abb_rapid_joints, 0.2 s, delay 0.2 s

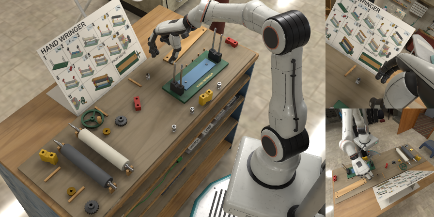R joints 44 15 106 36 41 -71, 577 -324 102, 8 14 -99, 97 -24 4, 55, tips 21 29 176, 34 105 178, 9 105 178, -14 57 94, -30 56 85. Torso joints 410. Camera 212 754 1172, 20 -59 -78, -94 -33 1
MoveAbsJ [43.8,15.3,105.9,35.8,41.3,-70.7], vmax, fine, tool0;
g_MoveTo 55.2;
Set_thumb [20.9,28.6,176.1];
Set_index [33.5,105.2,178.1];
Set_middle [8.9,104.9,177.9];
Set_ring [-13.7,57.3,93.7];
Set_little [-30.1,55.8,85.0];
Set_torso [410.1];

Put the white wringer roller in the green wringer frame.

MoveAbsJ [37.1,12.9,109.2,38.8,46.0,-84.9], vmax, fine, tool0;
Set_thumb [21.1,28.2,176.2];
Set_index [33.5,105.3,178.0];
Set_ring [-13.7,57.5,93.7];
Set_little [-29.8,55.8,85.0];
